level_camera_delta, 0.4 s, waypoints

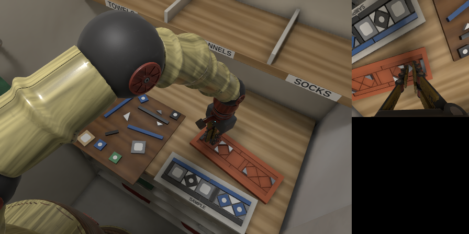R 162 782 431, -2 100 0, -54 -1 84, 11. Base. Camera 845, 3 83 56, 100 -3 0

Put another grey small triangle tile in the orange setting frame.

R605503442500544499498
